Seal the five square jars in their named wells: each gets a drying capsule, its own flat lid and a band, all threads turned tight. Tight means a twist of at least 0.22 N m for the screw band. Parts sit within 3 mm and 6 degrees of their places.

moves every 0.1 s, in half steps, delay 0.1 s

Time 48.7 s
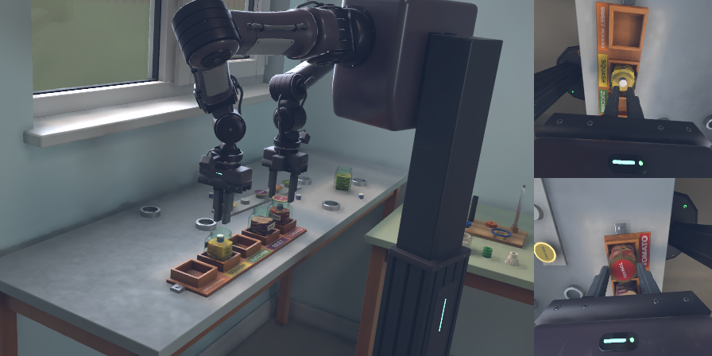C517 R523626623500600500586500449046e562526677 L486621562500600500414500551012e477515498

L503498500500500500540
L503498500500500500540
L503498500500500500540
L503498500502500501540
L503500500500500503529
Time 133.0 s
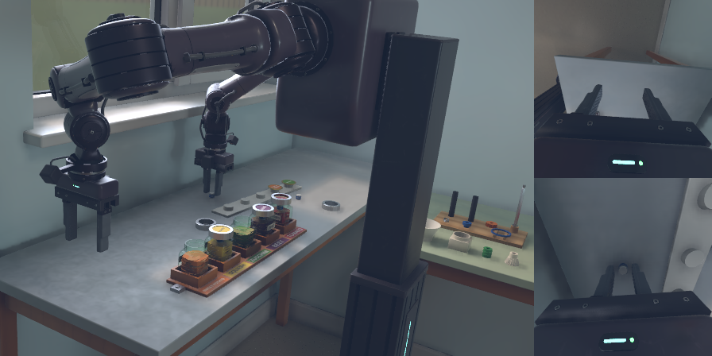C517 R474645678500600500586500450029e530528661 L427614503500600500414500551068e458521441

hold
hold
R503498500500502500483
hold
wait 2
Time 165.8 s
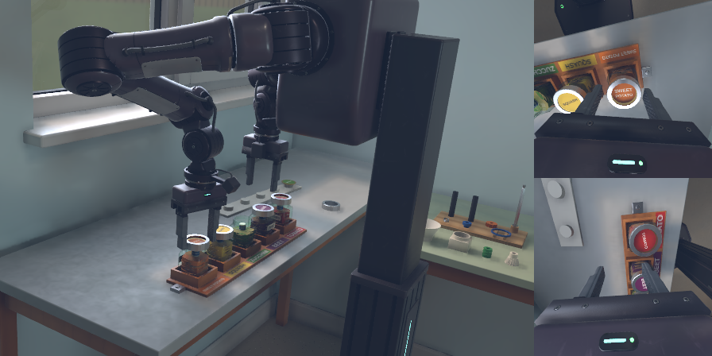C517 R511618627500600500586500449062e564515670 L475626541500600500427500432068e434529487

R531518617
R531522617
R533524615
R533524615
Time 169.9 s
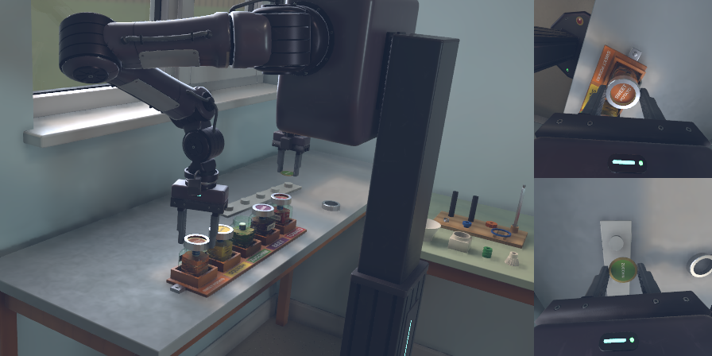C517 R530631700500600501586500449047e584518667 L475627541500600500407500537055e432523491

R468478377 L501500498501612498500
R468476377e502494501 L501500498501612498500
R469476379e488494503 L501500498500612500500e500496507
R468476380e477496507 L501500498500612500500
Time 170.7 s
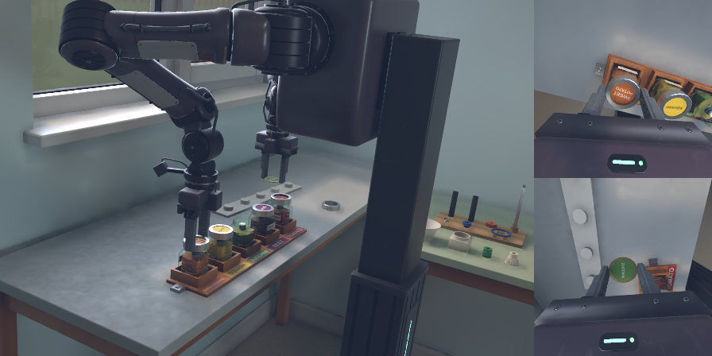C517 R516621647500600501586500449047e575517669 L475627541500600499551501586055e432519495

R468490377 L503500500501612498500
R467496375 L503500500501612498500e501500498
R469502376 L503500500501612498500e500504493
R468504377e363524468 L504500498501612498500
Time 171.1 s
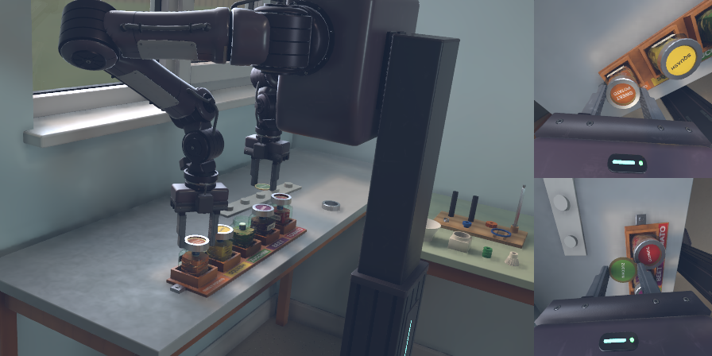C517 R508620619500600500586500449047e549521668 L474627541499600500599501516055e432520494

R469504379e361524452 L504500498501612498500e502498494
R471504380e369522438 L504500498500612497500
R472502385e377508427 L504500498500612497500e500502493
R480502414e409498435 L504500498498614499500e502510491
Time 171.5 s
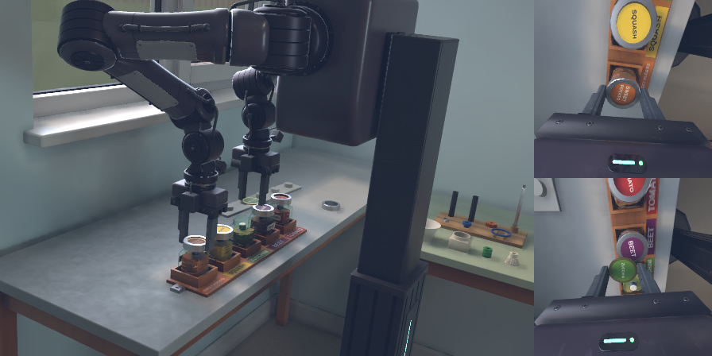C517 R501621592500600500586500449047e519525654 L474627541500600500576500435055e432519494

R488500446 L504500498498610499500
R497498475 L504500498498600499500
R502500494 L503500500498584499500
L503500500498550499500
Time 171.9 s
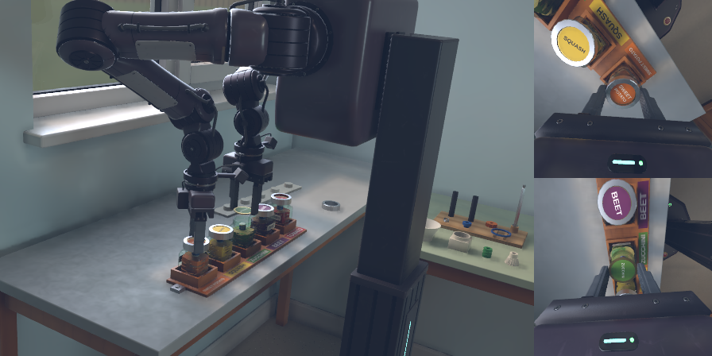C517 R498621582500600500586500449047e512525648 L474627541500600501506501400055e432518495

hold
hold
hold
R502510501
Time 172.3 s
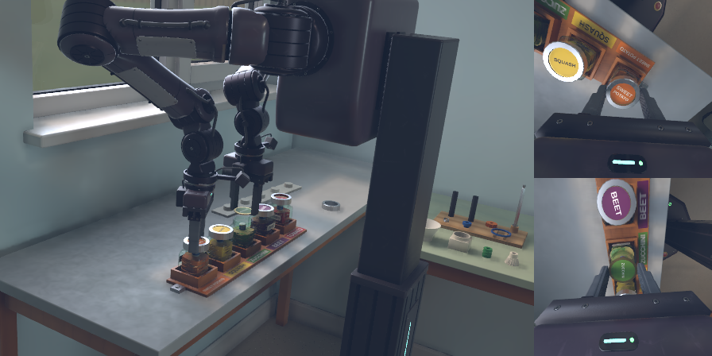C517 R499621582500600500586500449047e512525648 L474627541500600500492500400055e432518496

R503520502
R503518502
R502512501
R501506498
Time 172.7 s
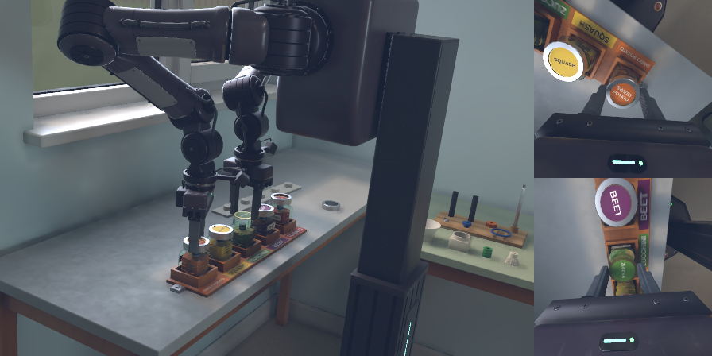C517 R499625582500600500586500449047e513527648 L474627541500600500492500400055e431518496

hold
hold
hold
R503500500500500500523 L504498498499500502513
hold
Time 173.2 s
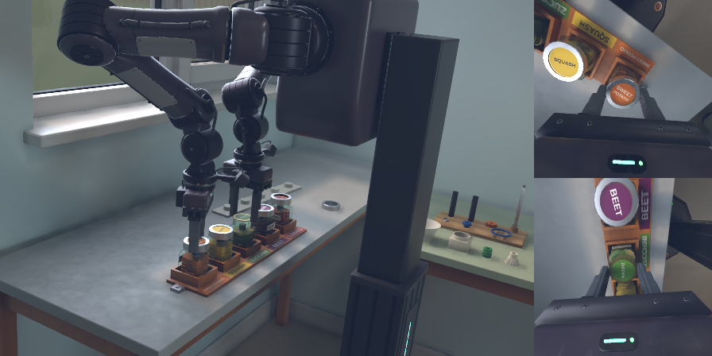C517 R498625582500600500586500449047e513528648 L474627541500600500493500400055e431518496

L503500500
R503498500
hold
hold
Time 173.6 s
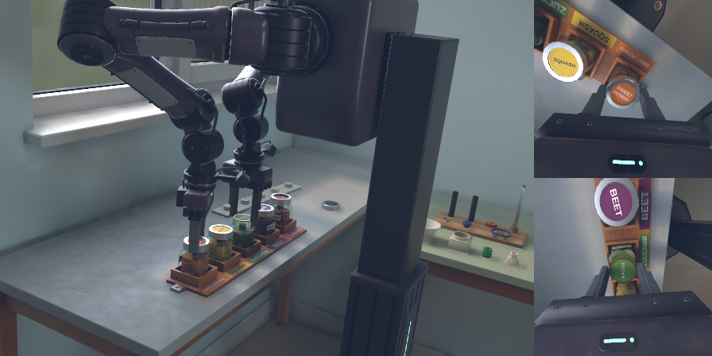C517 R499625582500600500586500449061e513528648 L475627541500600500493500400055e431518496

hold
hold
R503492502 L502498501500476500500
R505480504500498500500 L502498501500432500500
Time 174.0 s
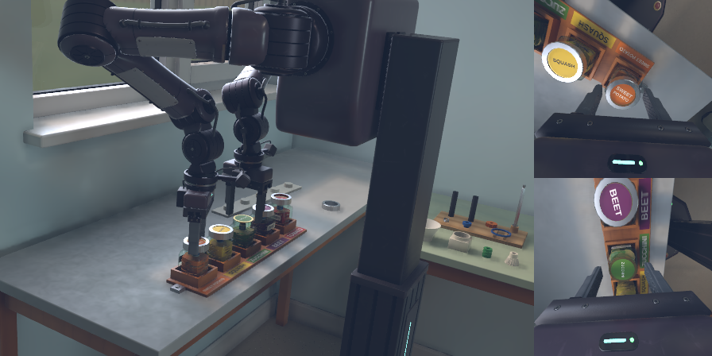C517 R499625582500600500586500449070e513527648 L475628541500600500495500400068e432518496

R515470517500494500500 L503498500500404500500e499514484
R530466540500486500500 L501498498500396500500
R547474566500478500500 L502498501500394500500
R564490587500472500500e600468566 L503500500500394500500
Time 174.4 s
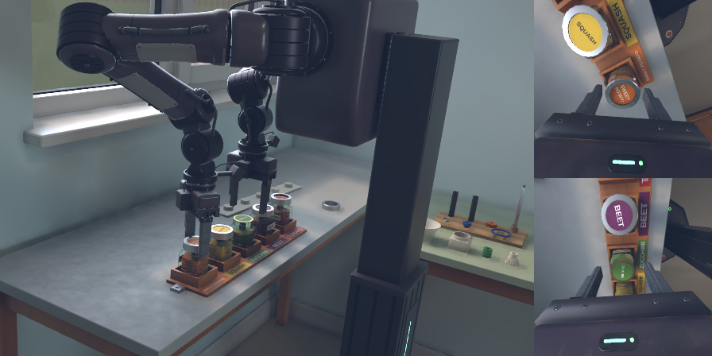C517 R503619589500600500590500456070e522522657 L474627541500600500563500422068e432522492

R572498597500470500500 L504500501500394500500
R572500600500468500500 L504498501500396500500
R572502597500468500500 L503498500499396502500e500512493
R570502596502468501500 L501500498499394502500
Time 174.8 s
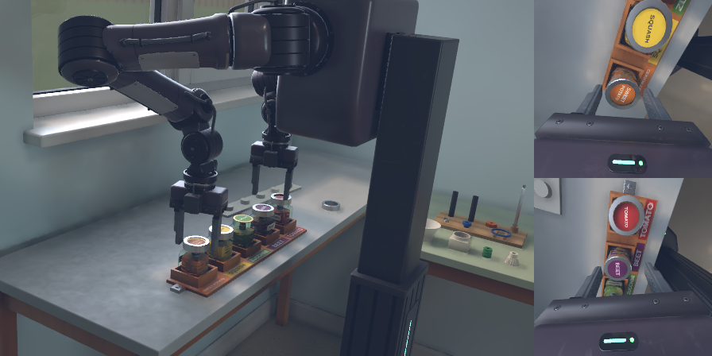C517 R518618611500600500598500478070e556516669 L475627541501600500600499492068e433526489

R570502599503468500500 L501500498500394500500
R570504596501468498500 L501500498500394500500
R568512592500468500500 L501500498500394500500e503512492
R566524591500468500500 L500500497500394500500
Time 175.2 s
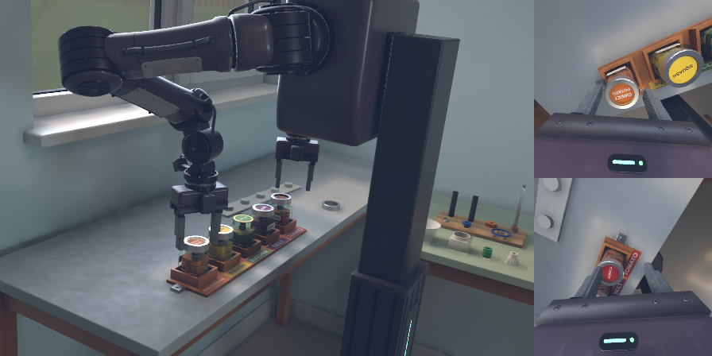C517 R533619632500600500600500503070e596517663 L475627541500600500573500568068e434530486

R565532590501470498500e585498452 L498498499499394502500e501508496
R563538589503470500500e554490466 L498500499499394502500
R563542589502470501500 L498500499500396500500
R563540589500470500500 L501500496500396500500
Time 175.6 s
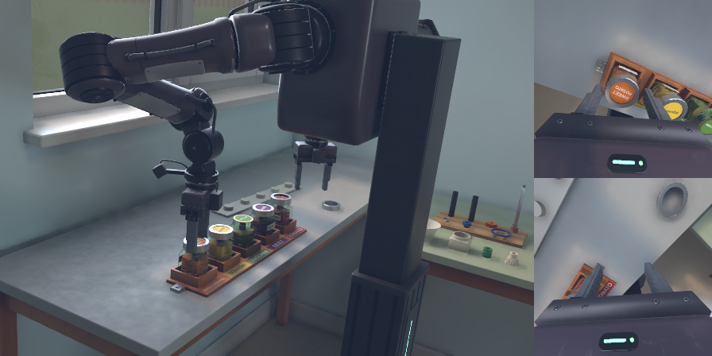C517 R548628653500600500597500526070e611516653 L475627541500600500500500600068e435533484

R561538585502472501500 L502498497500394500500
R559540580502472501500 L501500498500394500500
R552532567501476498500 L500500497499400502500e498498506
R535522547501484498500e494506505 L500500497500412500500e496486512
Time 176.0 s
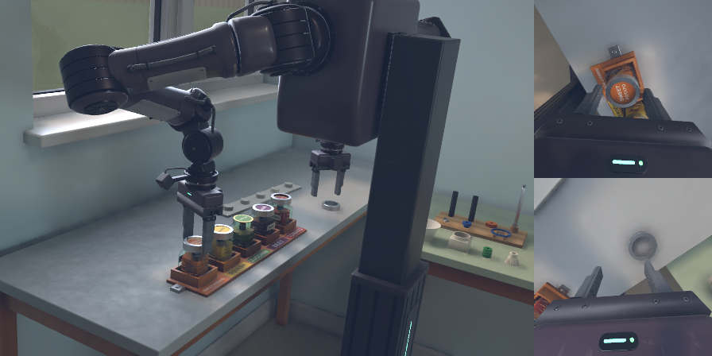C517 R560636670500600500590500544070e612515652 L475627541500600500435500576068e436536483

R519512527502490501500 L500500497502438501500
L501500496500472500500
hold
hold
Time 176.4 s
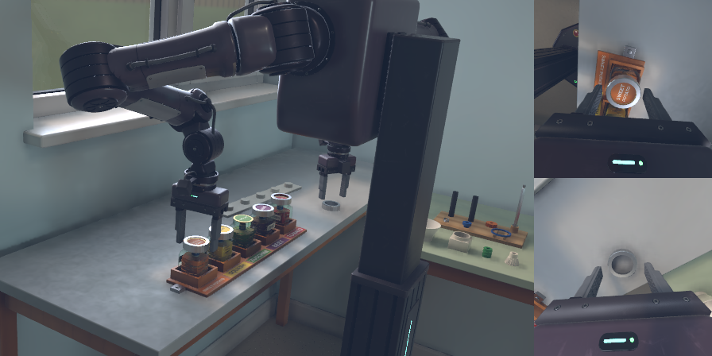C517 R565639678500600500586500552070e611516653 L475627541500600500407500537068e436535483

hold
hold
hold
R500498497 L500500497
hold
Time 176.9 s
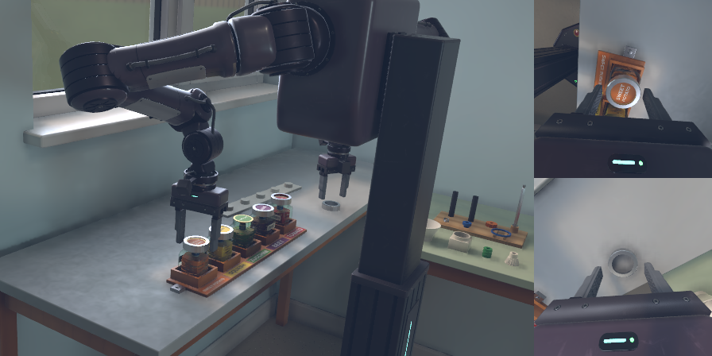C517 R565639677500600500586500551070e611516653 L475627541500600500407500538068e435535484

hold
hold
R501516498
R501534498
R501534498
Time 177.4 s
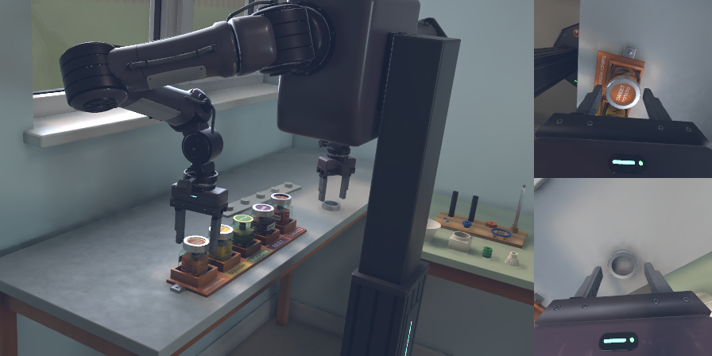C517 R565642677500600500586500551070e610516654 L475627541500600500407500538068e436535483

R501526498
R500512497
L501498496
R502498497
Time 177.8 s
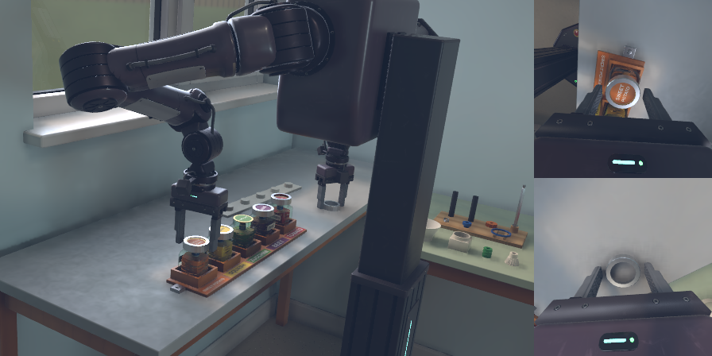C517 R565647678500600500586500551070e605517657 L475627541500600500407500538068e436534483

hold
R501498498500500500475 L500500497500500500473
R500498497
hold
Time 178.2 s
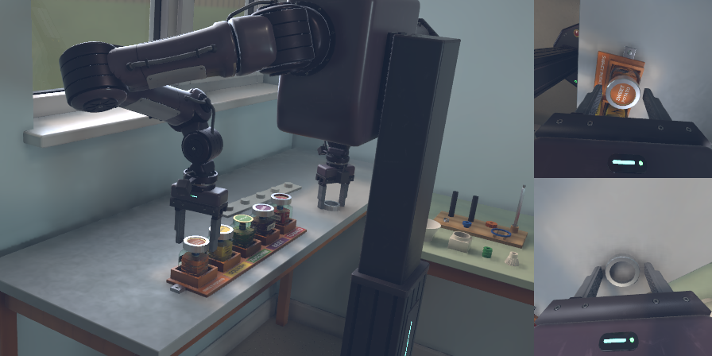C517 R565647677500600500586500551069e605517657 L474627541500600499407500538061e436534483

hold
hold
hold
R501496498 L501500498502508501500
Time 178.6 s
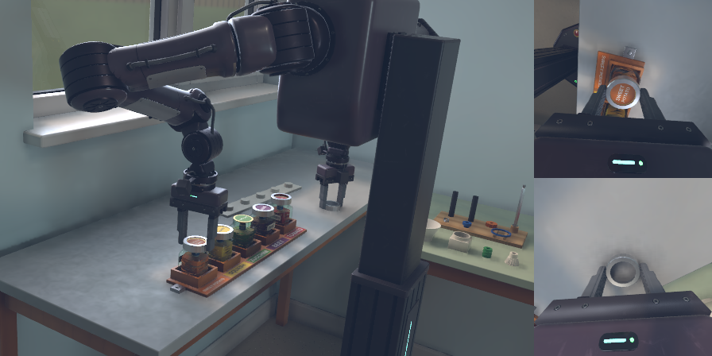C517 R565647677500600500586500551055e605517657 L474627541500600500407500538055e436534483

R500484497 L501500498502548501500
R496468492500496500500e515490494 L501500498500592500500
R485452476500482500500e523486487 L501500498500608500500
R471442453500464500500 L501500496500612500500
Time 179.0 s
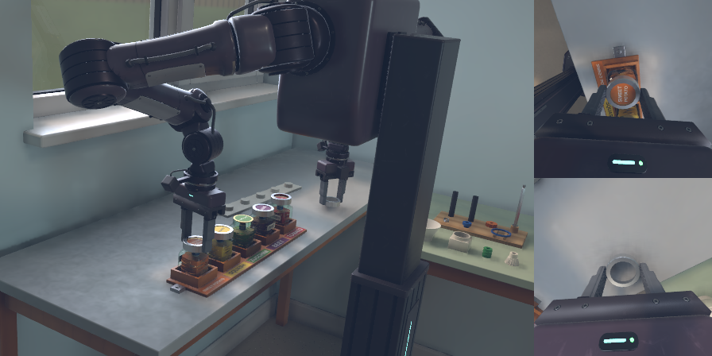C517 R563641675500600500582500557055e609515655 L474628541500600500443500582055e435532485

R455444430501446498500 L501500496501614498500e496482512
R442452415500432500500 L501500496500614500500
R436456409500426500500 L502500497500612500500
R436456406500424500500 L501500498500614500500e493480515
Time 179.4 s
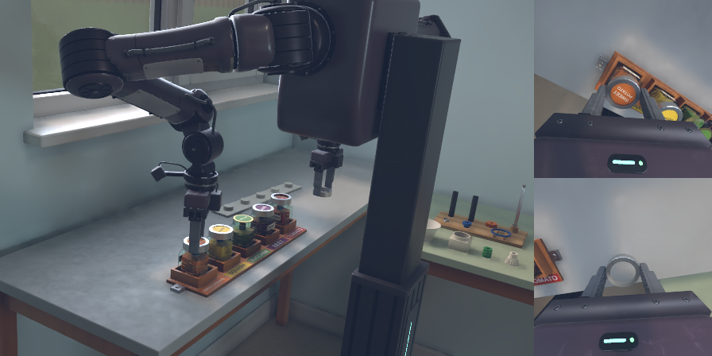C517 R551629658500600501546500589055e610514654 L474628541500600500527500596055e434529487

R438456407498426499500 L502500497500614500500
R438458407498426499500 L502500497500612500500
R437464404500424500500 L502500497500612500500
R434472402500422500500 L501500498498614499500e493480515
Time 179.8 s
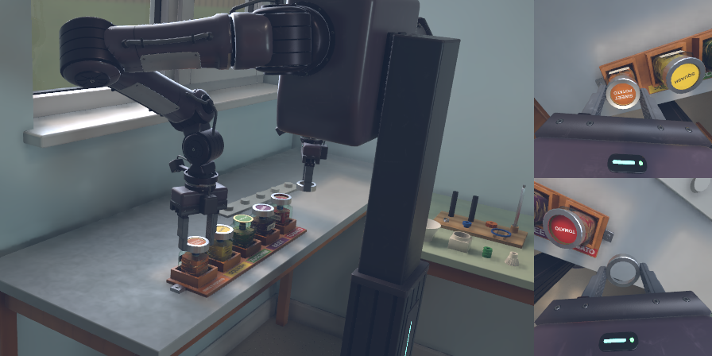C517 R537620637500600500488500599055e599517661 L475628541499600500591500541055e433525490

R432484401500422500500 L501500498498614499500
R432496401500420500500e342534538 L502500497501612498500e496474515
R432504398500418500500e324534519 L501500496501612498500
R430506397500418500500e318534494 L502500497500614500500e499496504
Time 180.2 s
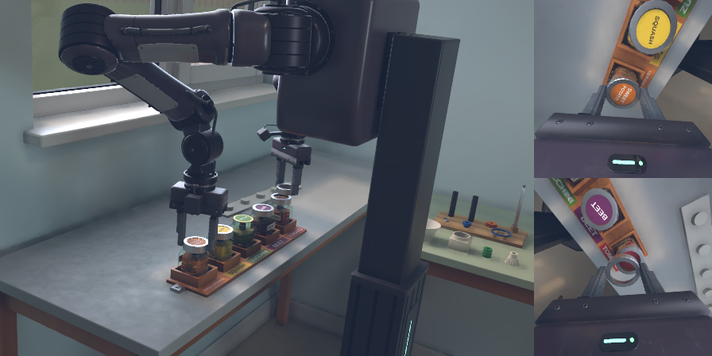C517 R521619616500600501432499573055e565525669 L474628541500600500590500456055e432520494

R430506394498418499500e321524471 L502500497500612500500
R432506395500418500500e323502448 L502500497500610500500e500504500
R435506397499420502500e335480429 L502500497500602500500e502508494
R439506405499426502500e369482425 L502500497500584500500
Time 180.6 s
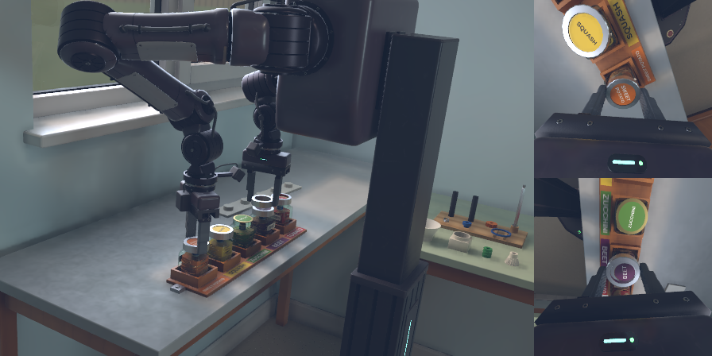C517 R506621593500600500402500519055e525526658 L474628541500600501528500404055e432521493

R455504428500442500500e415498440 L502500497498550499500
R472502454500464500500
R489500479499482502500 L504500498499508502500
hold
